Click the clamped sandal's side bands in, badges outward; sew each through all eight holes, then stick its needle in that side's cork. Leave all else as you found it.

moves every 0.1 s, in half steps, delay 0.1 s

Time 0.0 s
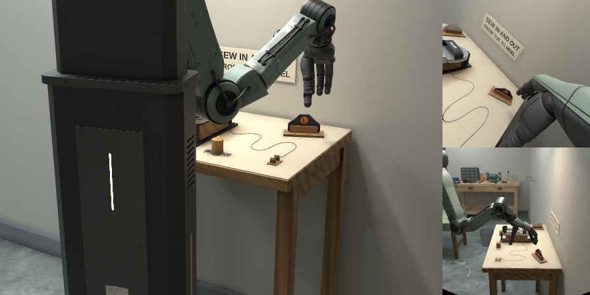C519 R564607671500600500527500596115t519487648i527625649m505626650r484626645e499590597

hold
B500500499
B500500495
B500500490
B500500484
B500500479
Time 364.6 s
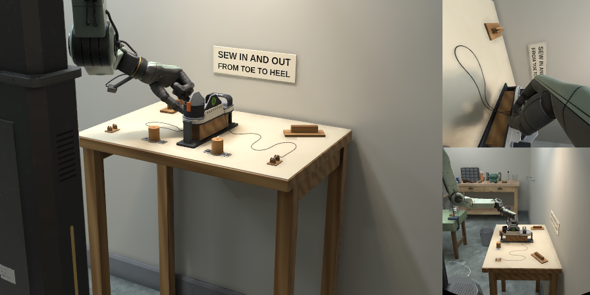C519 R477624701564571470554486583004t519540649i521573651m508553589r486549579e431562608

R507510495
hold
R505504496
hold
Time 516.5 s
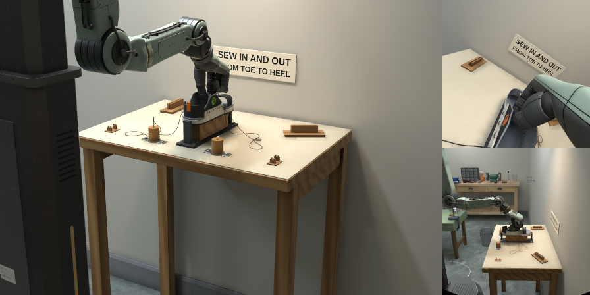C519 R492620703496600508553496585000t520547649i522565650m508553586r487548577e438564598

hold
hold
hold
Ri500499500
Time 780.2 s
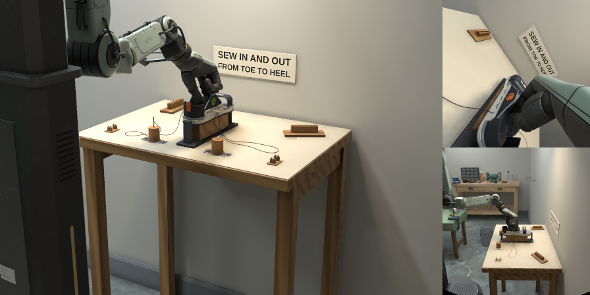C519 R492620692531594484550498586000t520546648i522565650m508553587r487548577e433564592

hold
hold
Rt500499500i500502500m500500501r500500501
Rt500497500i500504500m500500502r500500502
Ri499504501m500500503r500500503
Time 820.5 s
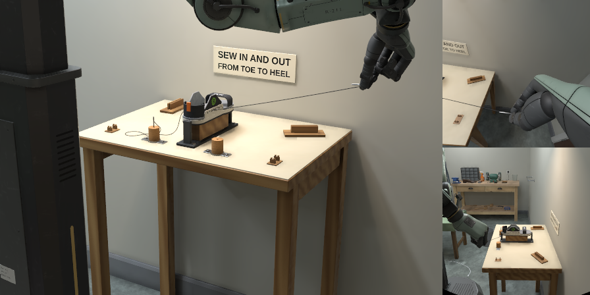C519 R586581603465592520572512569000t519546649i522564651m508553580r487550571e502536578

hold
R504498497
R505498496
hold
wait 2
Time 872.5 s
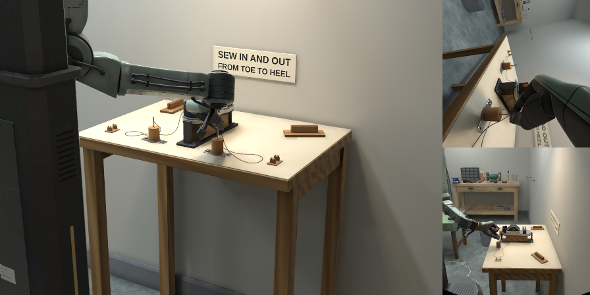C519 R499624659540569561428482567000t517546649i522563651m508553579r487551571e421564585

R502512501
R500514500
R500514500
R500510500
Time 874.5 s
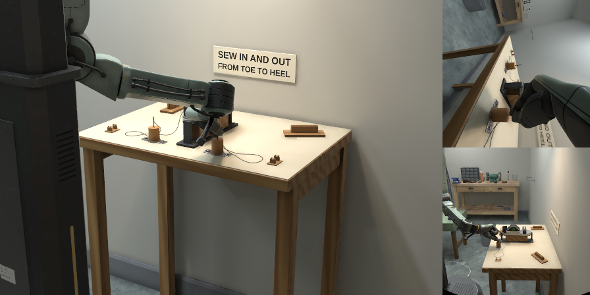C519 R499629658540568561428482567000t514551648i524557649m508554576r487552568e423564585

Rm500499503r500499503
Rm500500502
Rm500500502
Rr500500501
R501500498
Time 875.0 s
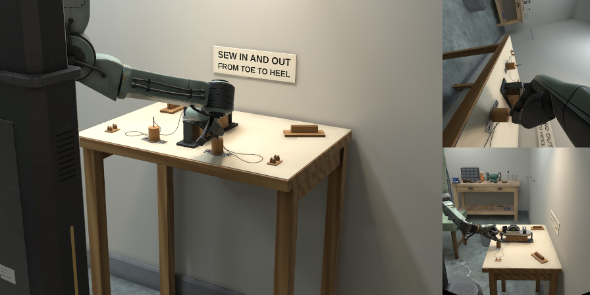C519 R499629659540569561428482567000t513549649i524556648m508553581r487550572e423564585

R498500495i500497499
Rt507506499i499501501m500500502r500499502
R498500499t507498500i498509502m500499505r500499505
Rt507492500i498512501m500500507r500499506
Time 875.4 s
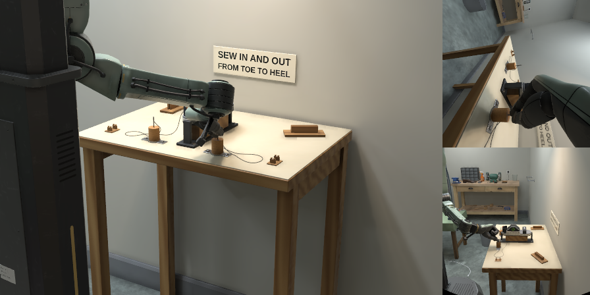C519 R499629658540569561428482567000t513549649i523558649m508553582r487550573e422564585

Ri498515502m500500506r500499505
Rt503494500i499508500
hold
Rr500500501
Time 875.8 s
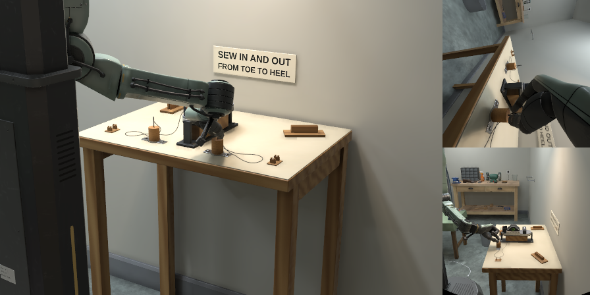C519 R499629658540569561428482567001t519542649i521572651m508553589r487548579e422564585

hold
hold
R497496494
R493490487
R489480483
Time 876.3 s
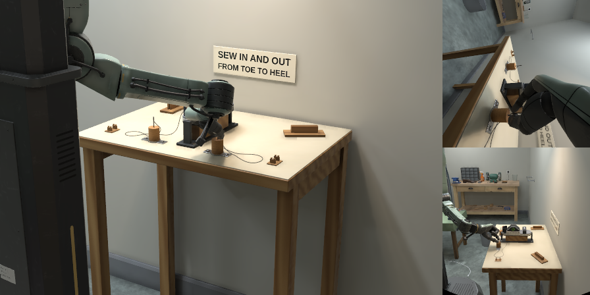C519 R499629657540569561428482567002t520541649i521572650m508553590r487548580e422564585

R487468482
R491458484
R492456489
R498466495
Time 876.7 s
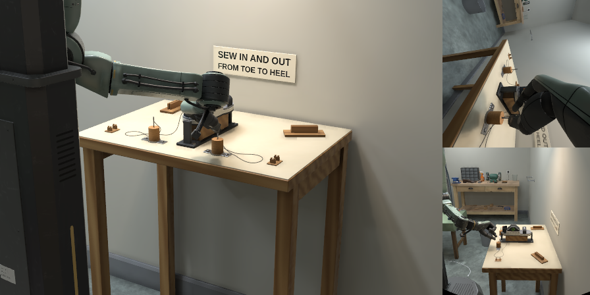C519 R496622653540569561428482567002t520541649i521572650m508553590r487548580e417563585

R499478497
R500490500
hold
hold
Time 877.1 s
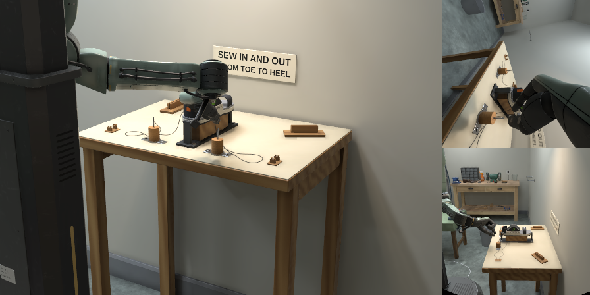C519 R496617653540569561428482567002t520541649i521572650m508553590r487548580e415563585

hold
R505498503499508511500
R509496505495518522500
R508496507493522526500
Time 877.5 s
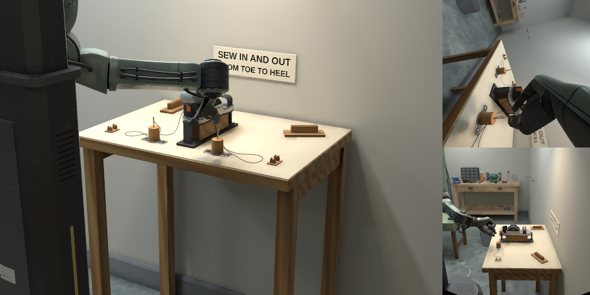C519 R496617653539571558432479571002t520541649i521572650m508553590r487548580e415563585

R508498507494524527500
R509498505494524527500
R509498505494522527500
R509496505495522525500
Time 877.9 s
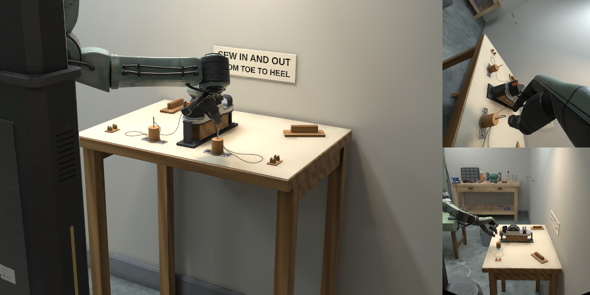C519 R498617654532582548452471583002t520541649i521572650m508553590r487548580e416563584

R509496505495522525500
R509498505494522527500
R511498506493522526500
R511498506493522526500
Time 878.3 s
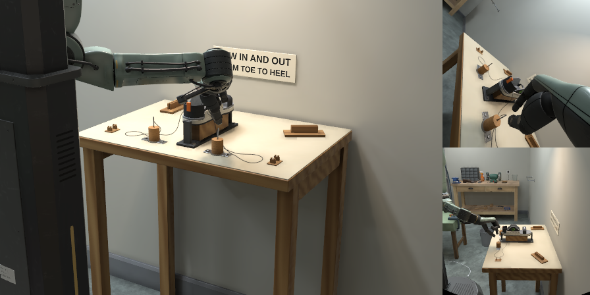C519 R500617655522589539473467590002t520541649i521572650m508553590r487548580e417563584

R511498506494522527500
R509498505494522527500
R510498503495522525500
R510498503494524524500
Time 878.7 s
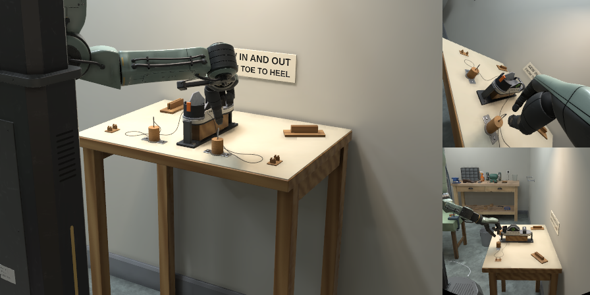C519 R501617655509594531495469595002t520541649i521572650m508553590r487548580e420564584

R510500503493524526500
R511500506494522527500
R511500504494522527500
R511500504493522526500
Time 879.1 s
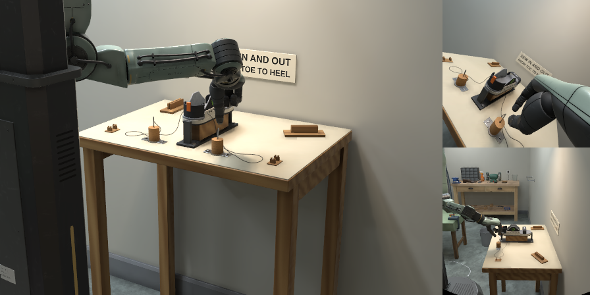C519 R503617656495596526518475595002t520541649i521572650m508553590r487548580e423564585

R510500503493522526500
R508502502494522527500
R510504503495522525500
R509506505494522524500
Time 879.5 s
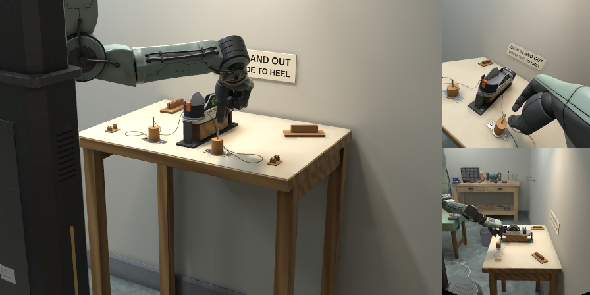C519 R504617657479595524538486591002t520541649i521572650m508553590r487548580e427564586

R507508504493522526500
R504510505494522527500
R504514505494522527500
R503514504493522526500
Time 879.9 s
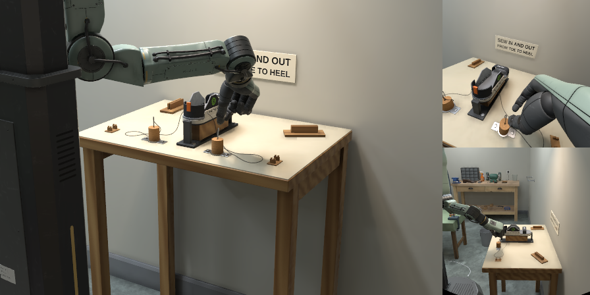C519 R505619658464590524555499584002t520541649i521572650m508553590r487548580e431564588

R503514504493522526500
R504516505494524524500
R503516504494524524500
R501516503494522527500
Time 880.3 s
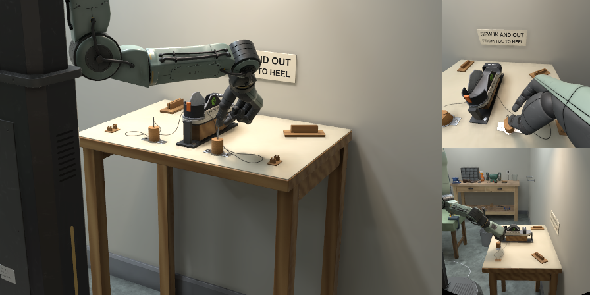C519 R505622659452583527567516572002t520541649i521572650m508553590r487548580e435564589

R500518504495520525500
R497518505496514516500
R490518506496506507500
R487518507499502502500
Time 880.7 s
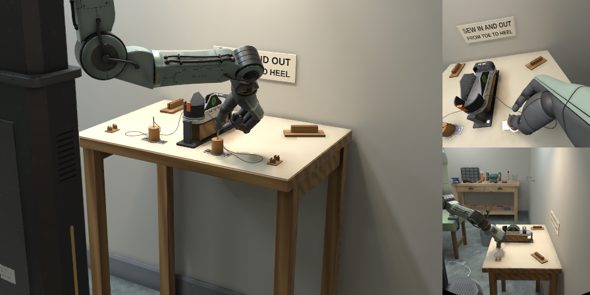C519 R504626660443576531572529563002t520541649i521572650m508553590r487548580e438564590

R488516505
R492508502
hold
R502500501
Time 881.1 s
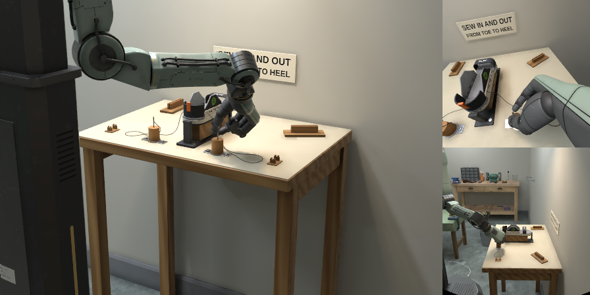C519 R502628661443576531572530562002t520541649i521572650m508553590r487548580e437564590

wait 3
Rt500503500i500497500
Rt500505500i500496500
hold
Rt500504500i501496500
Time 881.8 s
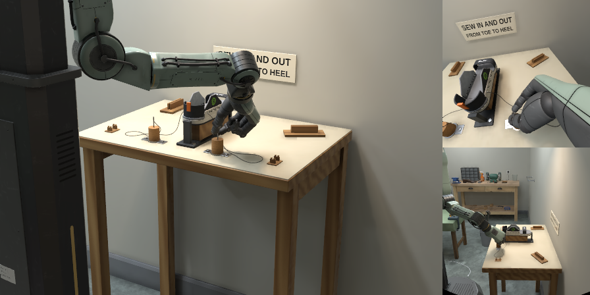C519 R502628661443576531572529562000t520544649i522569650m508553590r487548580e437564590

Rt500504500i501496500
Rt500499500i501496500
Rt500501499i500498500
Rt500506498i500495498m500500498r500500498
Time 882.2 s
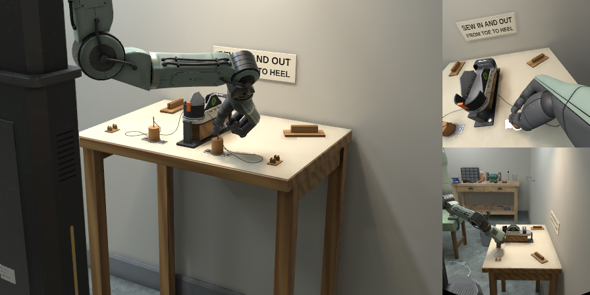C519 R502628661443576531572529562000t520545649i522565650m508553590r487548580e437564590

Rt500508498m500499496r500500496
hold
Rm500500496r500500496
Rm500500496r500500497
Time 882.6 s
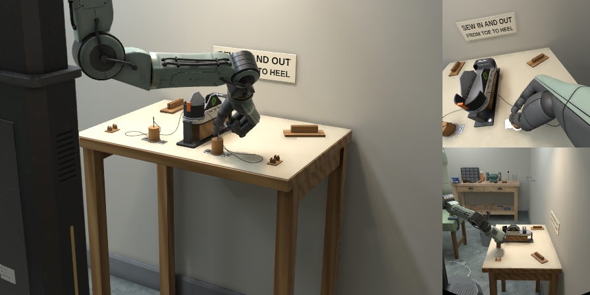C519 R502628661443576531572529562000t519547648i522565650m508552586r487548576e437564590

Rm500500496r500501497
Rm500500497r500501498
hold
Rm500501498r500501498
hold
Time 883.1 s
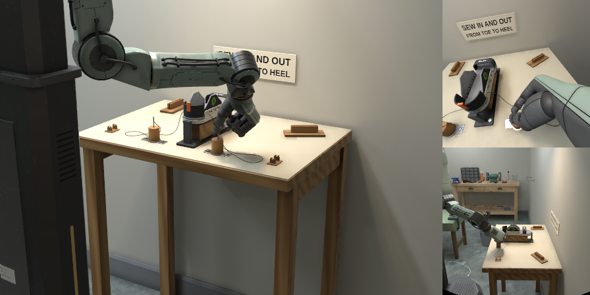C519 R502628661443576531572529562000t519547648i522565650m508553580r487550572e437564590

hold
R499498497505500498500
R498494495514500496500
R497492494516500495500
R496494495516500495500
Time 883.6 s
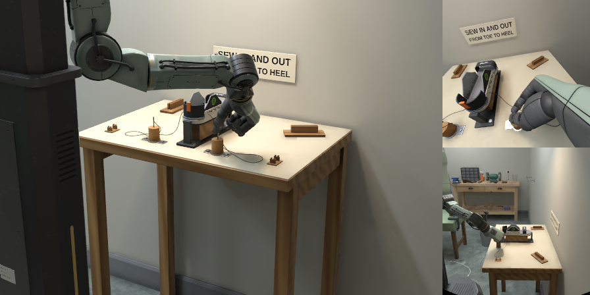C519 R502628660444575534573525564000t519547649i522565650m508553580r487550571e435564589

R497494496514500496500
R497494496514500496500
R498494495516500495500
R497494494515500497500
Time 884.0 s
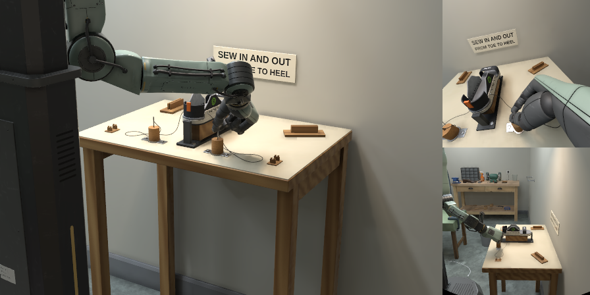C519 R502626660447572544573514566000t519547648i522565650m508553580r487550571e432564588

R497494494514500496500
R497494494514500496500
R500498496508500498500
R501500498503500499500
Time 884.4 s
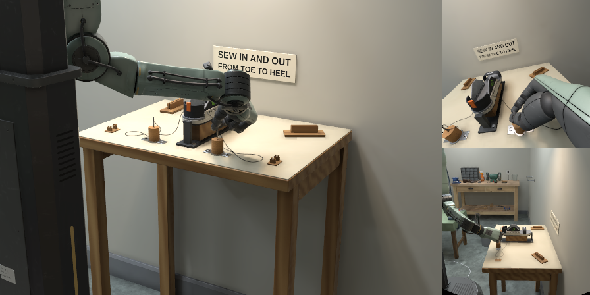C519 R501624659449569551574505567000t519547648i522565650m508553580r487550571e430564587

hold
hold
R500502500
R500504500
R499506502
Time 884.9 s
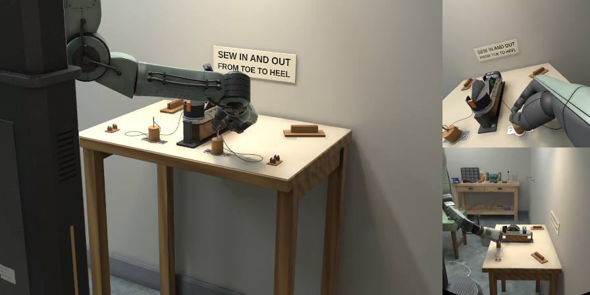C519 R501625659449569552574505567000t519547648i522565650m508553580r487550571e430564587

R499506502
hold
hold
hold
R500504500t501508497i501492497
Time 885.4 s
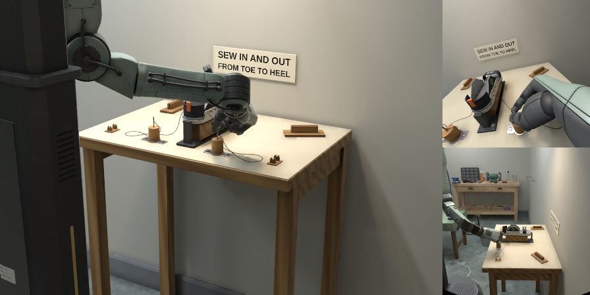C519 R501626659449569552574505567000t519547648i522565650m508553580r487550571e430564587

R500510500t502511496i502489496m500500498r500501498
R500512500m500501497
R500510500t502511497r500501498
R500508500t501507498i501493498m500501498r500501498
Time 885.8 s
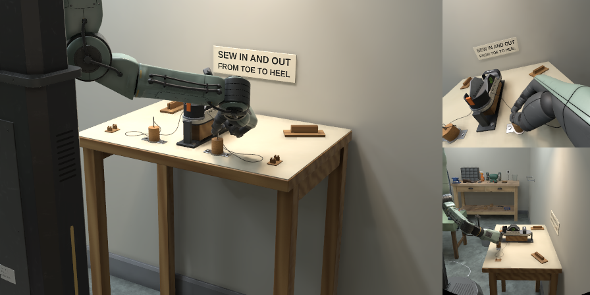C519 R501628659448568552574505567000t519548648i522565650m508554578r487551569e431564587

R500508500t501504499i500496499r500500499
Rt501506498i501494498m500499501
R500504500t501507498i501493498m500499501r500500501
Rt501509497i502492497
Rt501510497i502491497m500501499r500500499
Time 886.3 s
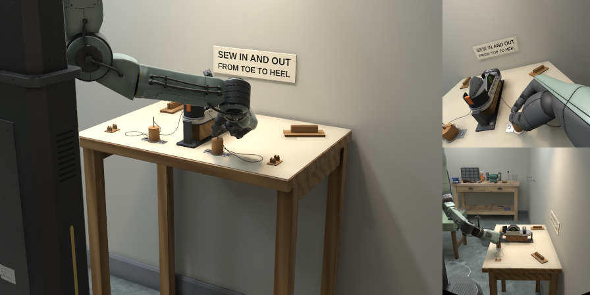C519 R501628659449568552574505567000t520547648i522564650m508553577r487551568e432564588

Rt501511497i502490497
Rt501512496i501490496
Rm500500499
R500502500
R500498500
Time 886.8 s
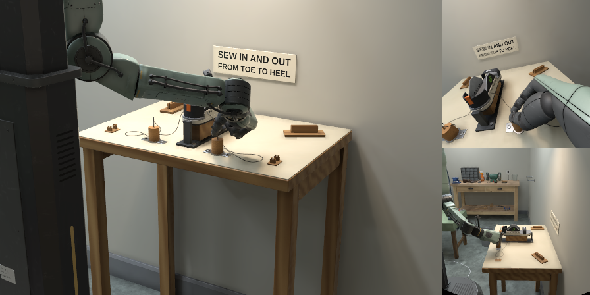C519 R501628659449568552574505567000t520548648i523564650m508554576r487551567e431564588

Rt501507498i501494498m500500502r500499503
Rt500499499i499501499m500499504r500497507
Rt500493500i499507500m500498511r500499509
Rt500493500i499507500m500499507r500500508
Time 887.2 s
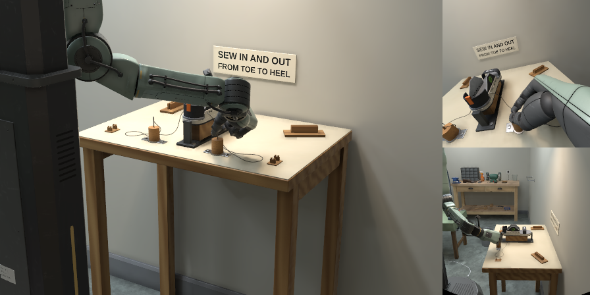C519 R501628659449569552574505567000t519547648i522565650m508554578r487550570e431564588

Rt500494501i499507501r500500506
Rt500498501i499503501m499500503
Rm499500503
Ri500499500
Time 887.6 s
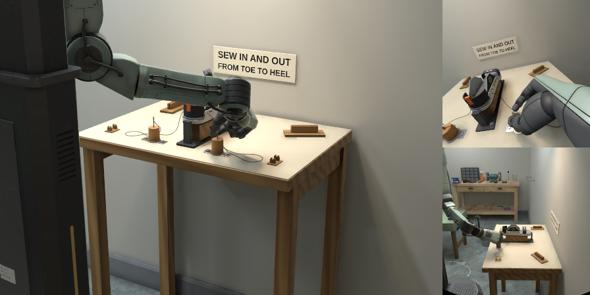C519 R501628659449569552574505567004t519540649i521573650m508553585r487549579e431564588

Rm500500502
Rm500500502
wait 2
R502482496
R507462495499500497500
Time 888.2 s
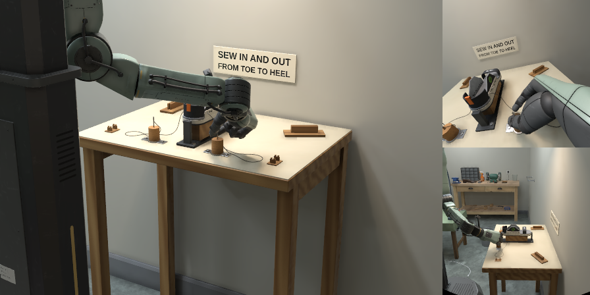C519 R501628659449569552574505567003t519540649i521572650m508553590r487549580e431564588

R511450506491506491500
R510444519484510484500
R507442529479512479500
R506444535478514479500
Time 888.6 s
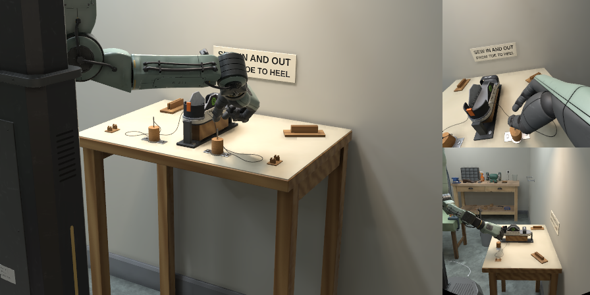C519 R504618660455575549577504564003t519540649i521572650m508553590r487549580e427564586

R499452538478518479500
R492458544479520479500
R483468543481518485500
R477476542484518487500
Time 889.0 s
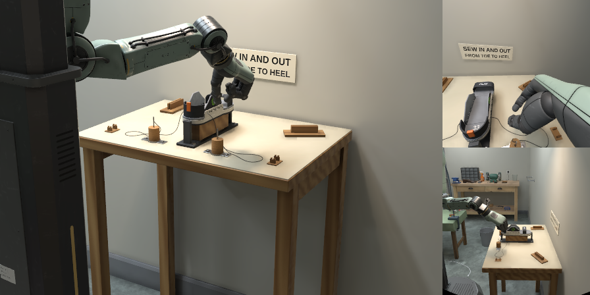C519 R504607669477590538586501552003t519540649i521572650m508553590r487549580e422564582

R474484543485518490500
R471488544487520491500
R470488543487520491500
R463490542488522493500
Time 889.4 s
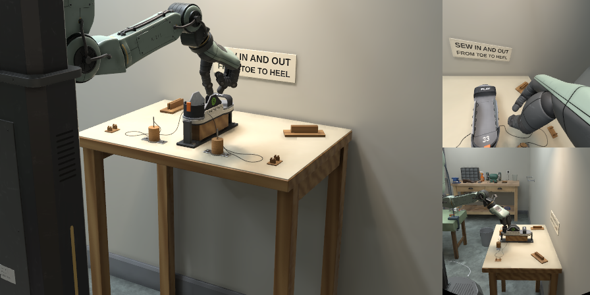C519 R499604677488594531591499541003t519540649i521572650m508553590r487549580e424564579

R458492543491524495500
R454494543493524496500
R446494541495528497500
R438496541498530499500
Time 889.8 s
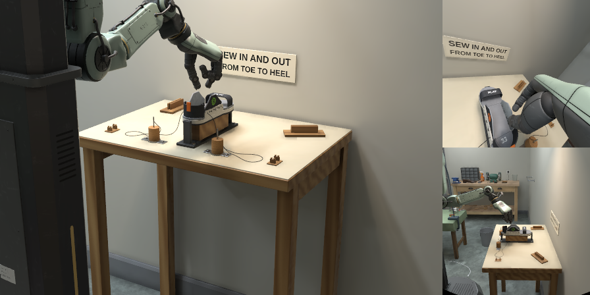C519 R488602687499597524598496521003t519540649i521572650m508553590r487549580e430564583

R433500539503532499500
R432504533506534501500
R433510522508532502500
R440514510512530502500
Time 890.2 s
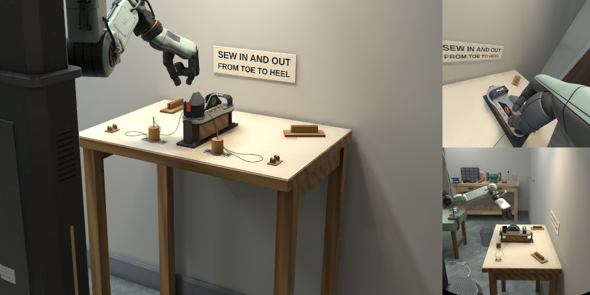C519 R474602695506596527600495496003t519540649i521572650m508553590r487549580e432564591

R448520499516530500500
R454526488519528499500
R460530478522526498500
R464532471524526497500
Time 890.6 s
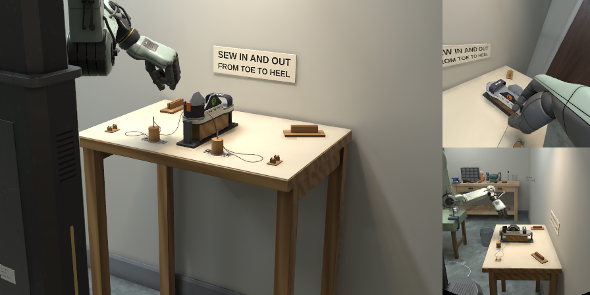C519 R463607694515592537596496473003t519540649i521572650m508553590r487549580e431564593

R465532469525524496500
R467534468523524495500
R469536469523524495500
R471538470523522496500
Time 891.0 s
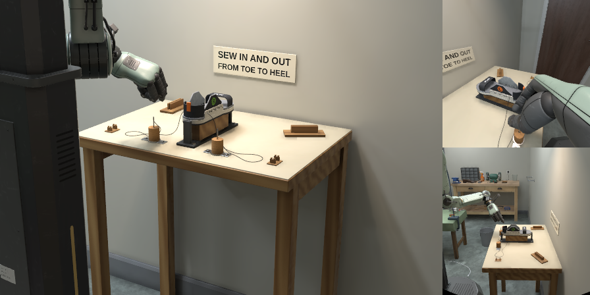C519 R456613689525584549590498457003t519540649i521572650m508553590r487549580e432564587

R482540479517516498500
R495540488509508500500
R504536497
R506532501
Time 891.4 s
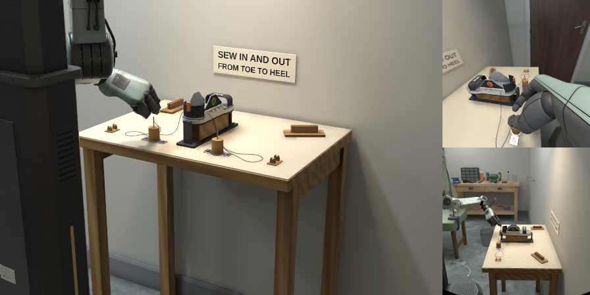C519 R453621684533576556584503446003t519540649i521572650m508553590r487549580e432564586

R505526503500500500500
R504520502
R502510501
R500502500
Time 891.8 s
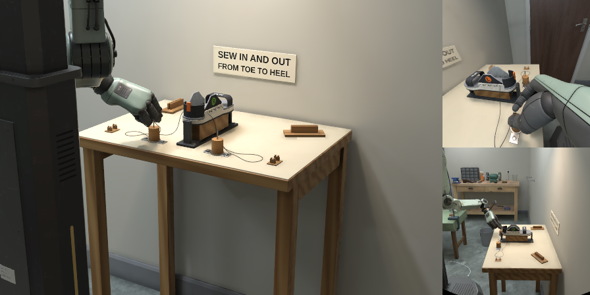C519 R454627684533576556584503446003t519540649i521572650m508553590r487549580e432564587

hold
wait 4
R503500499
Rt500503500i500498500
R500500500t500507500i501495500
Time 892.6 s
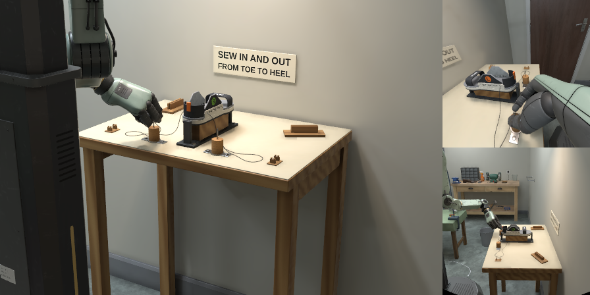C519 R454627684533576556584503446003t519541649i521572650m508553590r487549580e432564587

Ri501495500
Rt500506499i501494500
Rt500505499i500495500
Rt500502499i500498499
